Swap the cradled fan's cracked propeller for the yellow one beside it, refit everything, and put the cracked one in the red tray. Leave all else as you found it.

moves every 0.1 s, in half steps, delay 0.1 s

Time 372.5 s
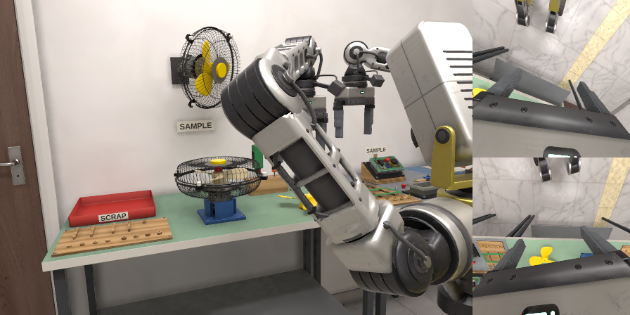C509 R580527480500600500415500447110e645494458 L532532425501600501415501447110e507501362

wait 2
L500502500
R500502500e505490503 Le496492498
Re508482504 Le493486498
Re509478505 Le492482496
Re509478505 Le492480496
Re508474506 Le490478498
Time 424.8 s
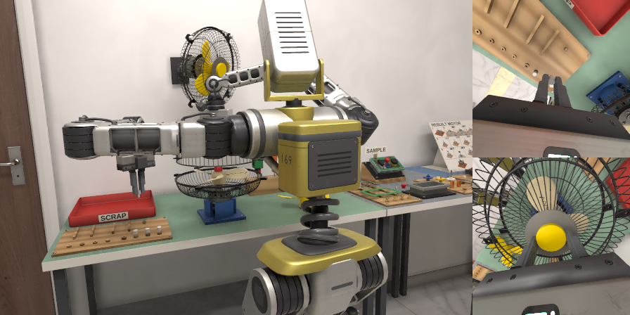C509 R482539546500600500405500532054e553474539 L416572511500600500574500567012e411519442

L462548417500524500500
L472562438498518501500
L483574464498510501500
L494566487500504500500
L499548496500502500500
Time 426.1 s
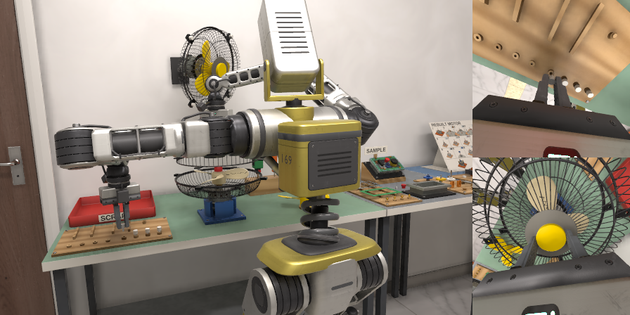C509 R482539547500600500405500532054e553474539 L408592495500600500585500553012e415522425

hold
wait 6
L500512497
L500524497500502500500
L499524498500516500500
L500518500500532500500
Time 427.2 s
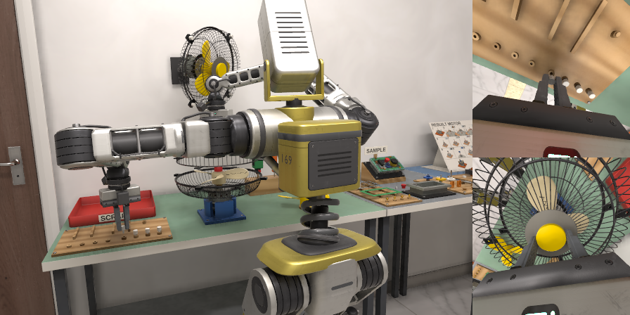C509 R482539547500600500405500532054e553474539 L409594494500600499585500553012e415522425

L500512500500540500500
L500508500500538500500
L500504500502522499500
hold
hold
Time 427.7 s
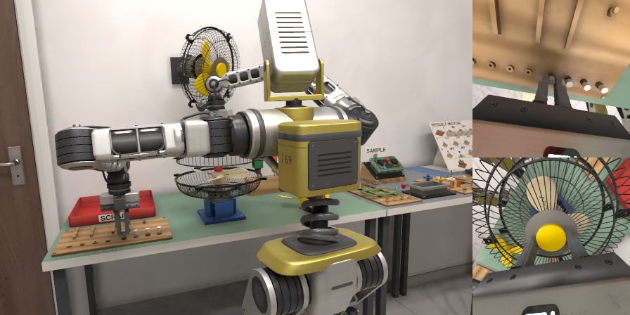C509 R482539547500600500405500532054e553474539 L408597494500600500596500527012e414522426

L500502500
L500506500500500500514
hold
hold
hold
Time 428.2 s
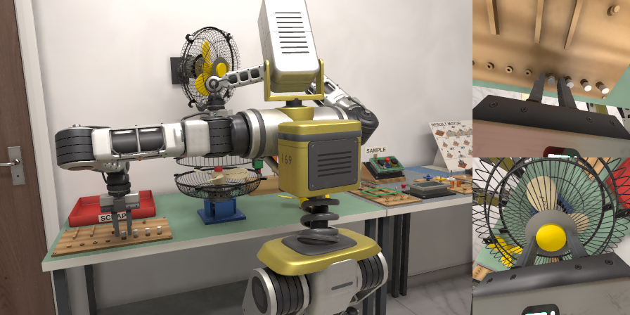C509 R482539547500600500405500532054e553474539 L408598494500600500596500527026e414522426

R503498500 L500496500
R519498505 L500478500
R542498509 L500452500
R571498516 L505422503500502500500
R590498521 L512402508500506500504
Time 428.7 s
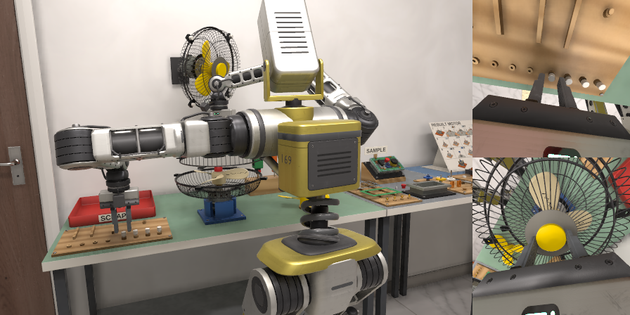C509 R486539547500600500405500532054e557473540 L408593494500600500596500527026e415522425

R600498523e595478517 L525400521498510501500
R603498524e596480509 L541406534498516501504
R603498524e597488507 L554414543500522500500
R601498525e596496506 L560420547500524500504
R600500523e595502502 L565426550500524500500
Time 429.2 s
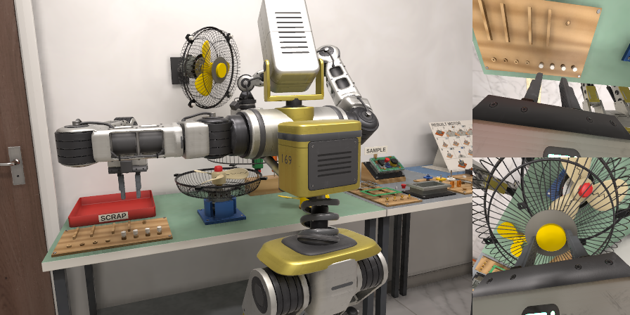C509 R512539554500600500405500532054e582468544 L417568501500600500599500515034e413520429

R601502525e597508497 L568432553499524498504
R601502525 L574446555499526498500
R600502523e602534504 L583462559500526500504
R602506522e604554507 L588480562500524500500
R601508525e602562501 L589492564500524500504e510476596
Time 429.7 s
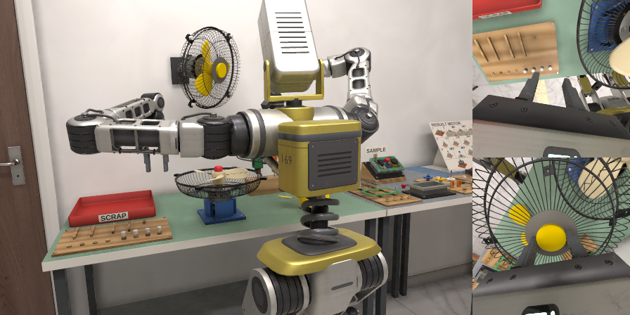C509 R539540560500600500405500532054e608472545 L436552515499600500600501492046e410516451

R601510525e596568493 L591500562500524500500
R600510523e591570487 L591500562502522499504
R600510523e585566476 L591502562500522497500
R601510525e578562466 L591502562502524499504
R601510525 L591502562500524500500
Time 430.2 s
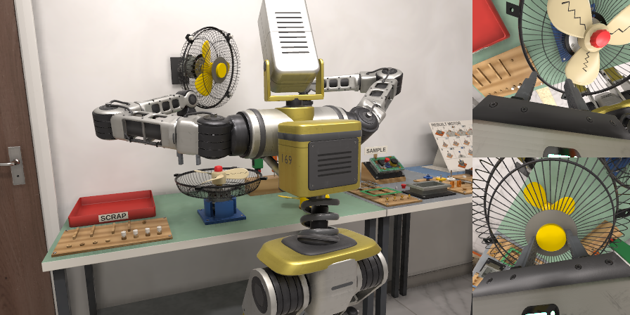C509 R566543566500600500405500532054e634490542 L460551532500600500596500471054e416510477

R600510523 L588502559500522500500
R600508526 L572502549502518499500
R601508525 L551500536502514499500
R600508523 L527500519
R597508523
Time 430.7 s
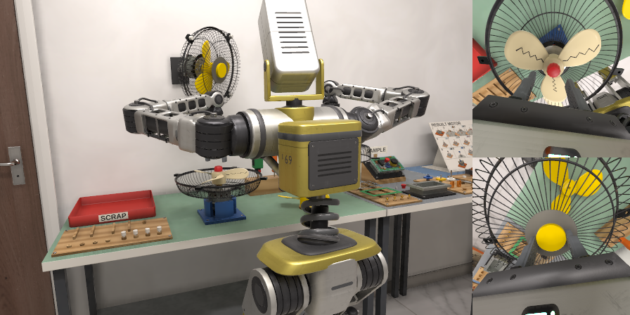C509 R593546573500600500405500532054e650508532 L480552546500600500589500454058e428509498

R579506520
R554502515
R528500508
hold
R501498502500500500500
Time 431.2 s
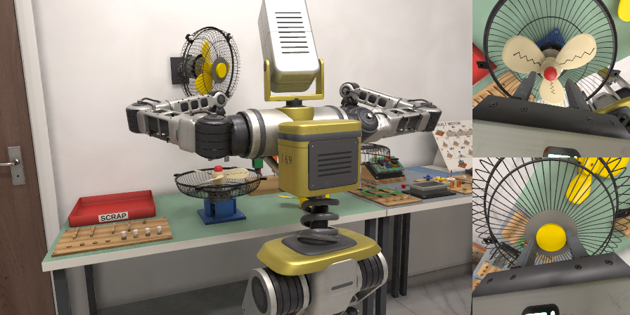C509 R610548577500600500405500532054e654518525 L481552547500600500588500453058e429509499

hold
hold
hold
hold
L499508498500506500496
L499518498500510500486
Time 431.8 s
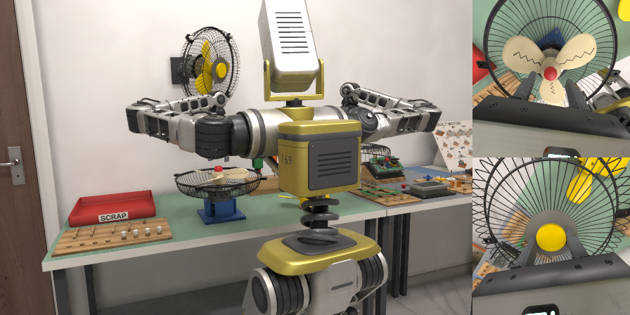C509 R611548577500600500405500532054e654518525 L481552547500600500588500453057e429509499

L499528498500514500500
L497532500500516500494
L497530500500516500500
L499524498500512500500
L500512500
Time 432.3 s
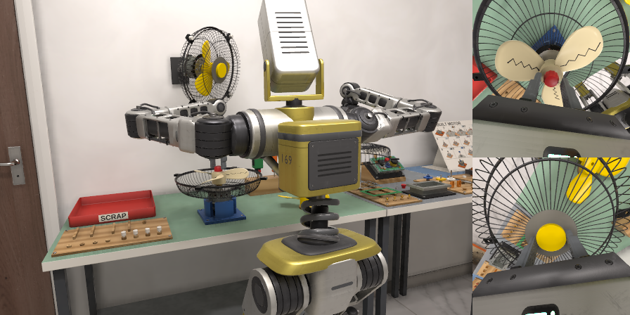C509 R611548577500600500405500532054e654518526 L481559546500600500581500442038e428513499

L500504500500502500500
hold
L499500498500500500462
Le497494497
L500500500
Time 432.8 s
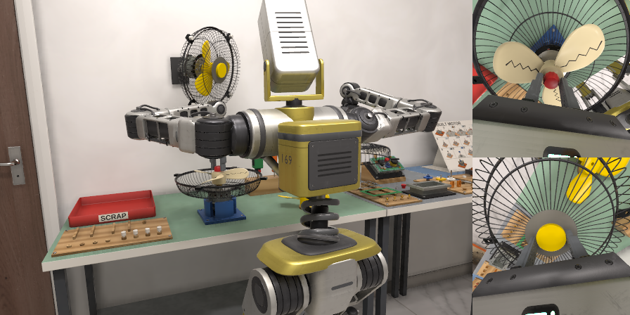C509 R611548577500600500405500532054e654518526 L481560546500600500580500440029e428514499

hold
hold
hold
L500500500500454500500
L500500500501408502500
L500500500501388502500e500486497
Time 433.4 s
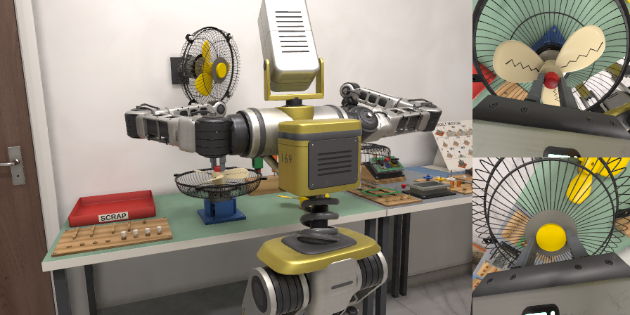C509 R611548577500600500405500532054e654518525 L481560546500600500587500450029e428513499

L500500500501388502500
L500500500501388502500
L498500501501388502500
L498500501498388501500e503486500
L497500500498388501500
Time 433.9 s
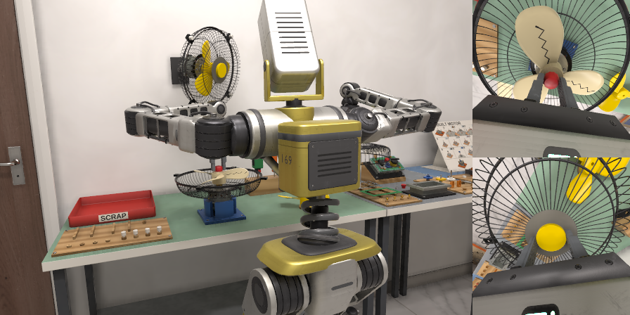C509 R611548577500600500405500532054e654518526 L481560546500600500588500548029e428511498

L497500500500386503500
L499500498500386503500
L497500500498388501500e502488499
L497500500498388501500
L499500498498388501500
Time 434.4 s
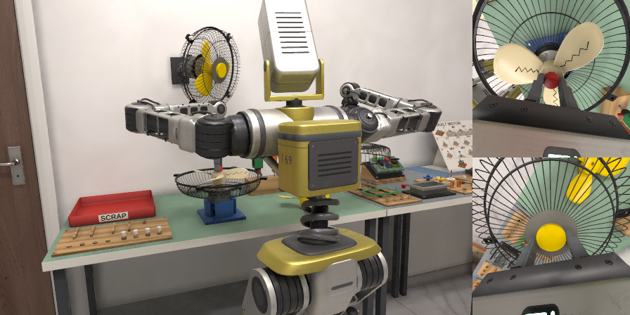C509 R611548577500600500405500532054e654518526 L481560546500600500504500600029e428508498

L499500498498388501500e502488499
L499500498500388500500
L499500498500386500500
L499502498500386500500e503484497
L499502498500388500500
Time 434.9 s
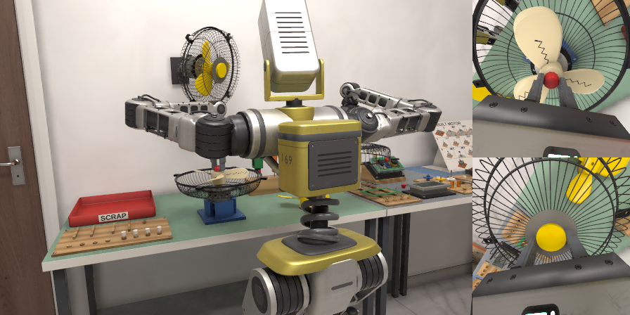C509 R611548577500600500405500532054e654518526 L481560546500600500416500555029e428506497

L499502498500388500500
L499502498500388500500
L499502498500388500500e504484499
L499502498500388500500
L499502498500388500500
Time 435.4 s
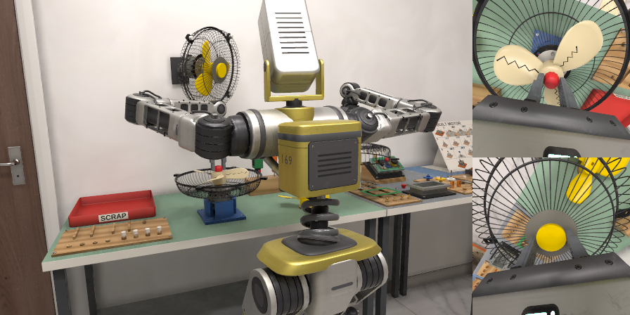C509 R611548577500600500405500532054e654518526 L481560546500600500410500457029e429502497

L499502498500388500500
L499502498500388500500e505480496
L499502498500388500500
L500502500500388500500
L498502501500394500510
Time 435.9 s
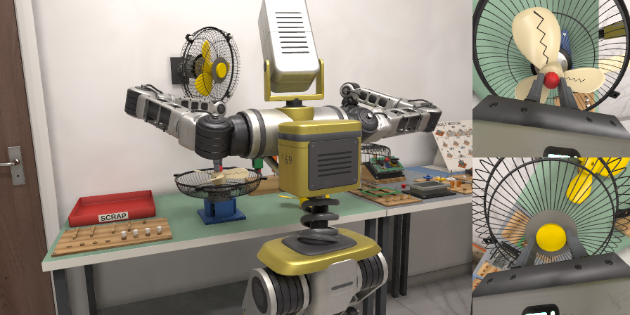C509 R611548577500600500405500532054e654518526 L481560546500600500490500401029e430498496

L497502500500432500508
hold
L502500499501496502500
L503498500501508502500
L501500502500546500500
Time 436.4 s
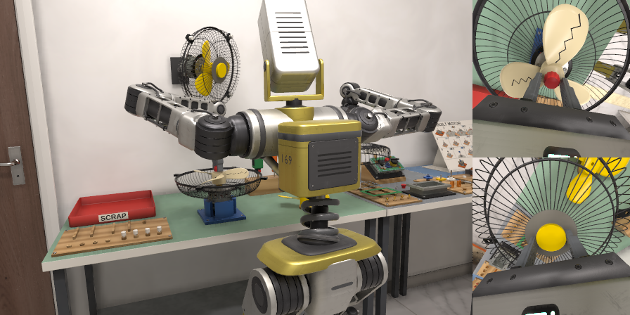C509 R611548577500600500405500532054e654518526 L481560546500600500540500408037e430497496

L500500500499588498500e494510499
L499500498499608498500
L500500500500612500500
L500500500500612500500e497514503
L500500500500612500500
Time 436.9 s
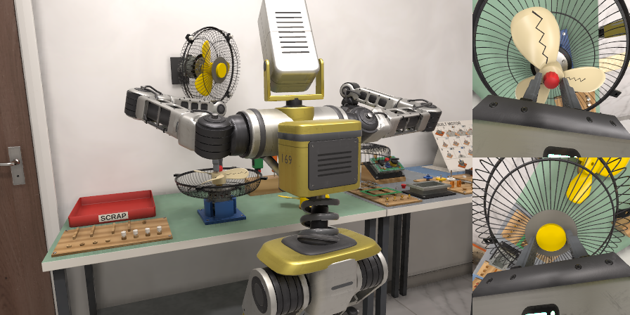C509 R611548577500600500405500532054e654518526 L481560546500600500468500405037e429500496

L500500500500612500500
L500502500500612500500e496514501
L500500500500612500500
L502500499500612500500
L500500500500612500500e500510503
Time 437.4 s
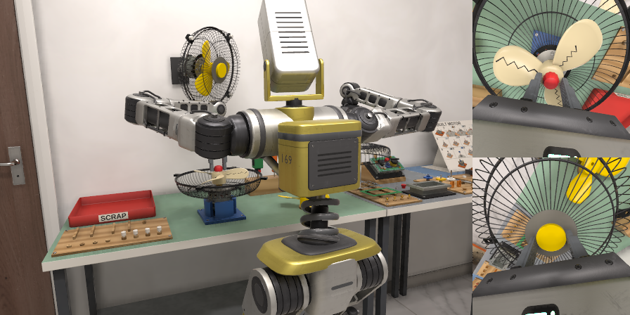C509 R611548577500600500405500532054e654518526 L481560546500600500402500478037e429503497

L500500500500612500500
L500500500500612500500
L499500498498612501500e500510503
L500500500498612501500
L500500500500612500500
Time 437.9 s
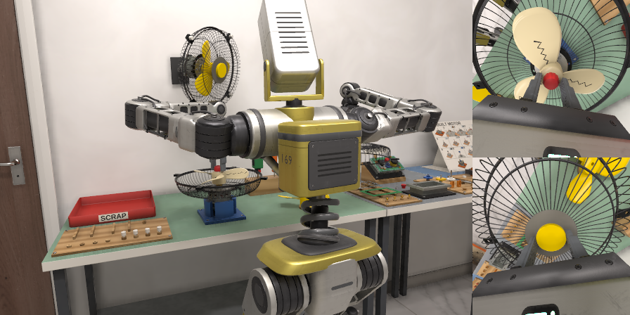C509 R611548577500600500405500532054e654518526 L481560546500600500431500572037e428507497

L500500500499612498500e498510501
L500500500500612500500
L500500500500614500500
L500500500500614500500e501504502
L500500500500612500500
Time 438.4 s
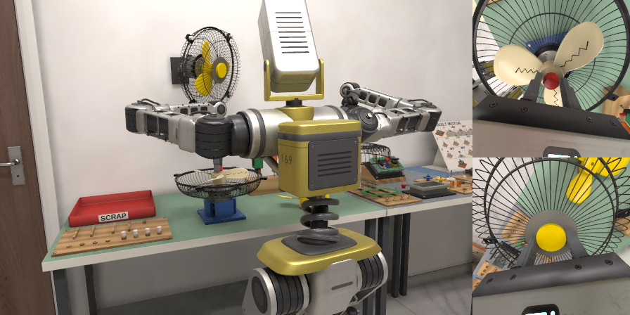C509 R611548577500600500405500532054e654518526 L481560546500600500527500596037e428510498

L502500499500612500500
L499500498500612500500
L500500500500612500500e497508500
L500500500500612500500
L500500500500612500500
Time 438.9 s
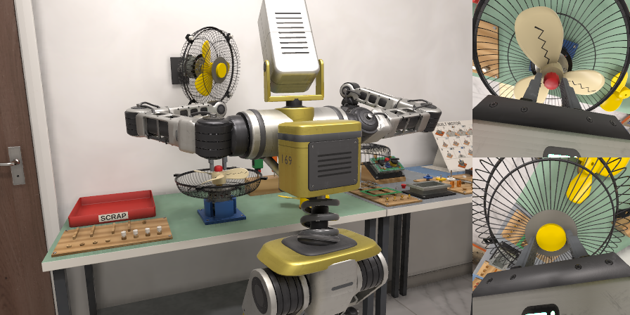C509 R611548577500600500405500532054e654518526 L481560546500600500596500527037e428512498

L500500500499612498500e500504500
L500500500500604500500
L500500500500566500500
L500500500500526500500
hold
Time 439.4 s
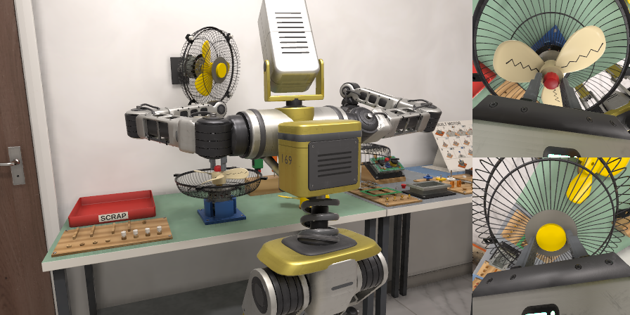C509 R611548577500600500405500532054e654518526 L481560546500600500581500442037e428513499

L500500500500500500463
hold
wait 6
L499500498
hold
hold
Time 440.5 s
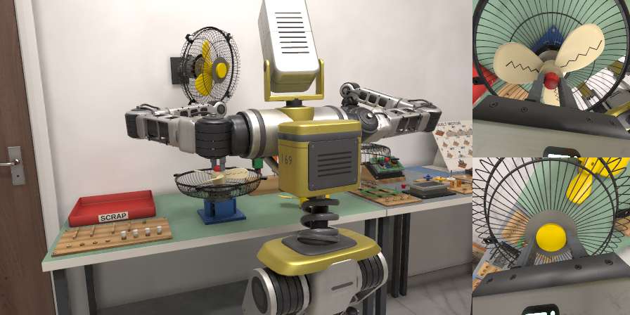C509 R611548577500600500405500532054e654518526 L481560546500600500580500440028e428513499

L497500500500454500500
L497500500500408500500
L497500500500388500500e502486499
L499500498500388500500
L499500498500388500500
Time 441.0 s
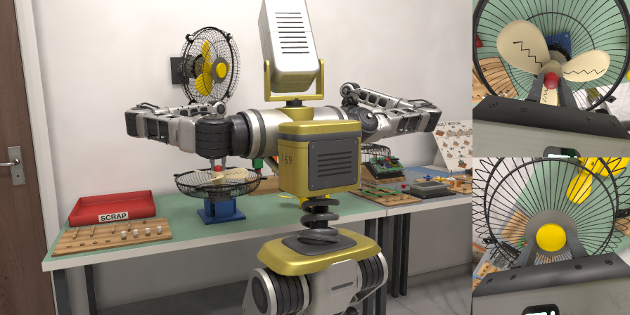C509 R611548577500600500405500532054e654518526 L481560546500600500600500499028e428512498

L497500500500388500500
L497500500500386500500e503488500
L497500500501386502500
L499502498501388502500
L497502500500388500500
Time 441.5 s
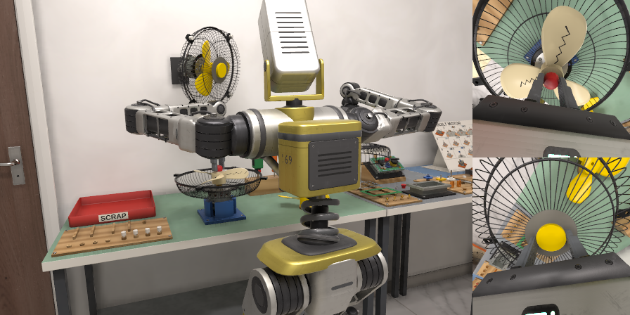C509 R611548577500600500405500532054e654518526 L481560546500600500553500585028e428510498

L497502500498388501500e502486499
L497502500498388501500
L497502500500388503500
L497502500501386502500
L497502500501386502500e500488497
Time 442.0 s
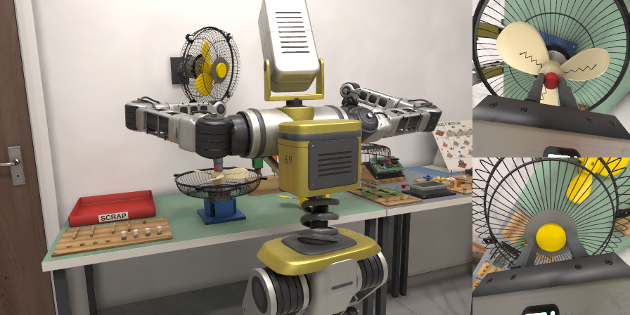C509 R611548577500600500405500532054e654518525 L481560546500600500446500584028e428508498

L497502500498388501500
L497502500498388501500e503484497
L497502500500388503500
L497502500500388503500
L497502500498388501500e500488497
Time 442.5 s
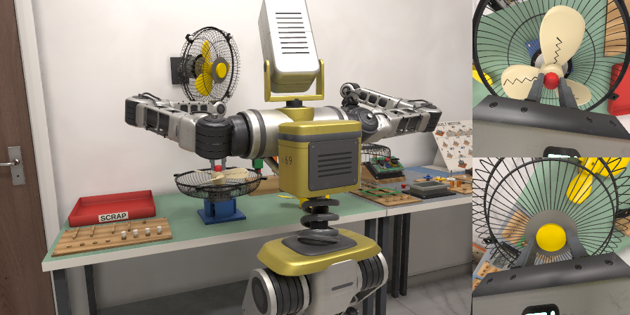C509 R611548577500600500405500532054e654519526 L481560546501600500400501507028e428505497

L497502500498388501500
L497502500500386503500
L497502500500386503500e503484497
L497502500498388501500
L497502500498388501500e506480498
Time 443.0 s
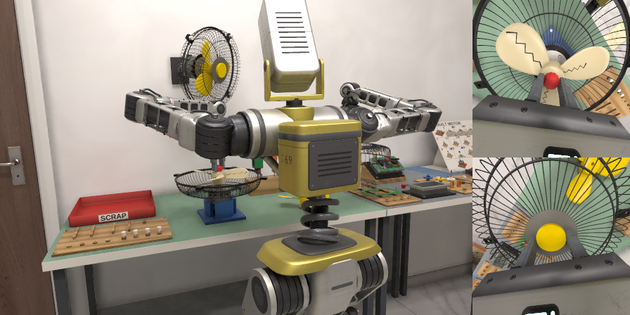C509 R611548577500600500405500532054e654518526 L481560546501600500443501418028e429502496

L497502500498388501500
L497502500498388501500
L497502500498394501510
L497502500498432501508
hold
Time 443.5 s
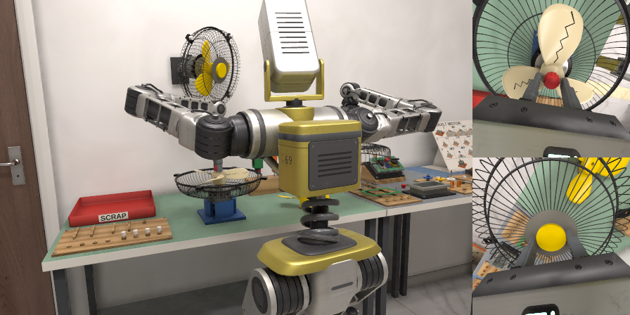C509 R611548577500600500405500532054e654518526 L480560546500600500538500408036e430497496

hold
L500500500500508500500e502494499
L500500500500546500500e499500498
L502500499500588500500
L502500499500608500500
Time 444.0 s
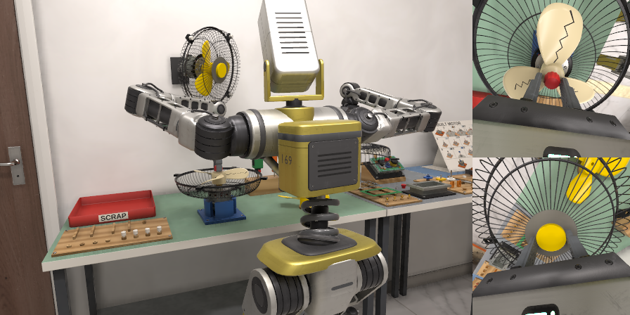C509 R611548577500600500405500532054e654518526 L481560546500600500518500402036e430497496

L500500500500612500500e497512503
L499500498500612500500
L500500500500612500500
L500500500499612498500
L500500500499612498500e497514503
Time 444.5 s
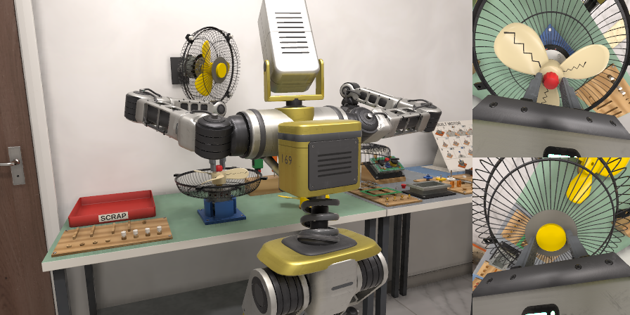C509 R611548577500600500405500532054e654518526 L481560546500600500426500433036e429501496

L500500500500612500500
L500500500500612500500e500508503
L500502500500612500500
L500500500500612500500
L499500498500612500500e498510501
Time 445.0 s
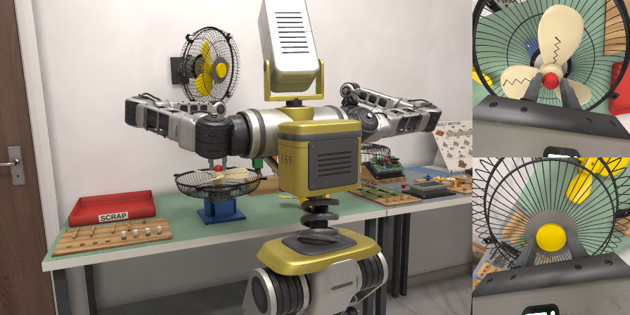C509 R611548577500600500405500532054e654518526 L481560546500600500404500529036e428505497

L500500500500612500500
L500500500500612500500
L500500500500612500500e498510501
L500500500500612500500
L500500500500612500500
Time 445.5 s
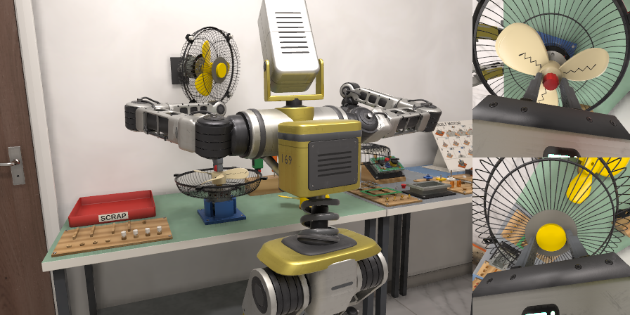C509 R611548577500600500405500532054e654518526 L481560546500600500475500597036e428508498

L500500500500612500500e497508500
L500500500500612500500
L502500499500614500500
L500502500500614500500e501504502
L500500500500612500500
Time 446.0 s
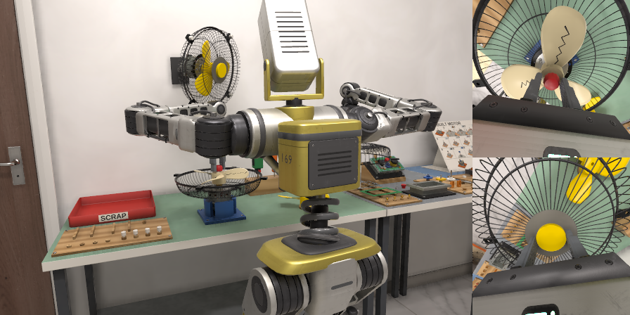C509 R611548577500600500405500532054e654518525 L481560546500600500571500571036e428511498

L500498500500612500500
L500500500500612500500
L499500498500612500500e501504502
L500500500500612500500
L500500500500604500500
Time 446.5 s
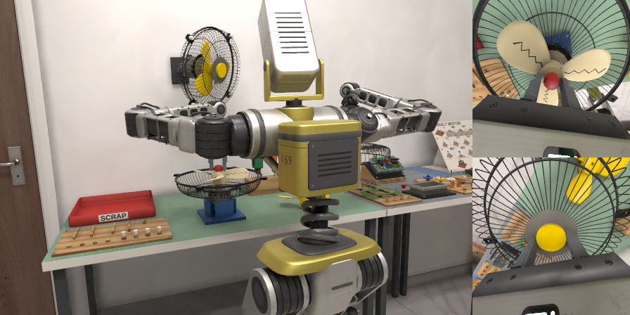C509 R611548577500600500405500532054e654518526 L481560546500600500594501466036e428513498

L500500500499566498500
L500500500499526498500
L500500500500504500500
L500500500500500500464
hold
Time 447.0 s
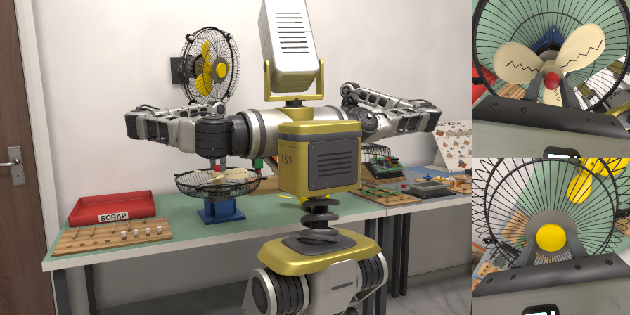C509 R611548577500600500405500532054e654518526 L481560546500600500580500440036e428514499

hold
hold
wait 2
L499500498500454500500
L499500498501408502500e502488499
L498500501500388500500
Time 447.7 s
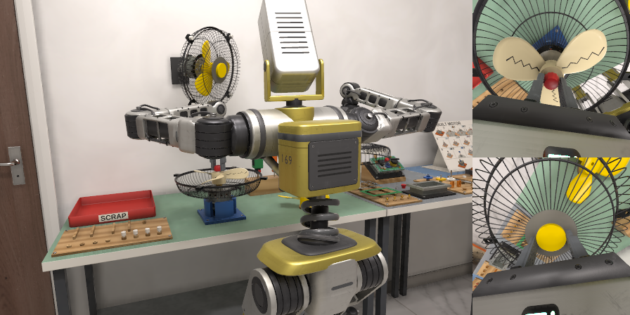C509 R611548577500600500405500532054e654518526 L481560546500600500591500459029e428514499

L498500501500388500500
L497500500501388502500
L497500500501388502500e502486499
L497500500500388500500
L497500500500388500500
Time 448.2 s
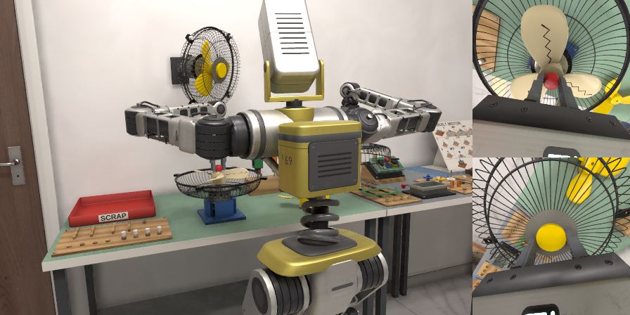C509 R611548577500600500405500532054e654519526 L481560546500600500582500557029e428511498

L497500500500386503500
L497500500500386503500e503484500
L497500500498388501500
L497500500500388500500
L497500500498388501500
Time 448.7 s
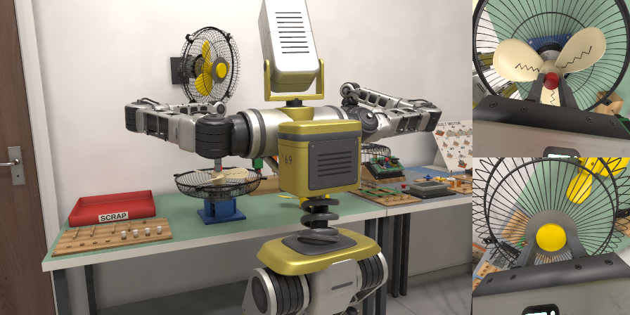C509 R611548577500600500405500532054e654518526 L481560546501600500484500599029e428509498

L497502500498388501500e502488499
L497502500498388501500
L497502500498386501500
L497502500498386501500e504482499
L499502498498388501500
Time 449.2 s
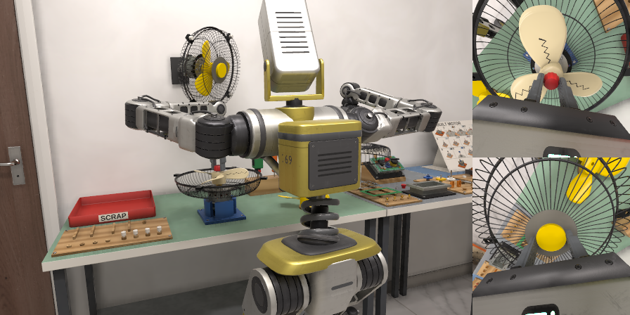C509 R611548577500600500405500532054e654518525 L481560546500600500411500546029e428507497

L499502498500388500500
L497502500500388500500
L497502500500388500500e503486497
L497502500500388500500
L497502500500388500500
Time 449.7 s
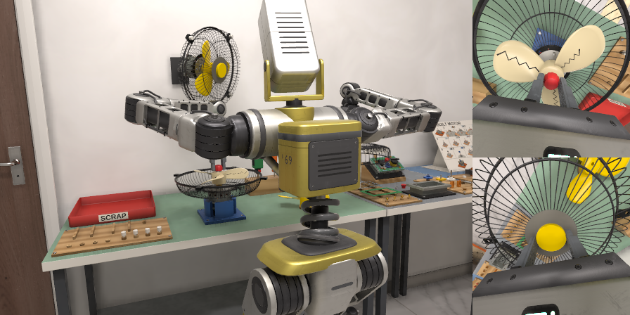C509 R611548577500600500405500532054e654518526 L481560546500600500414500448029e429503497

L497502500500386500500e503484497
L497502500500386500500
L497502500500388500500
L497502500500388500500
L497502500500396500510e506482498
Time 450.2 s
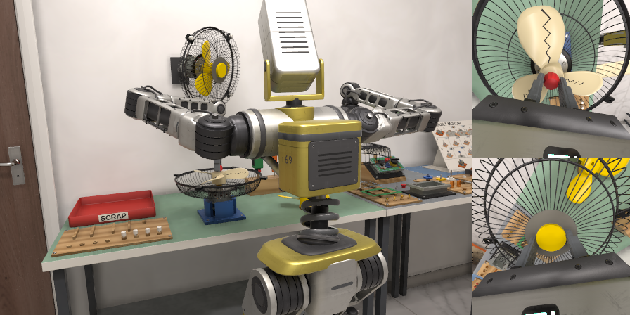C509 R611548577500600500405500532054e654518526 L481560546500600500500500400029e430499496

L497502500500434500508
L500500500501474502500
L502500499
L500500500500508500500
L500500500499546498500
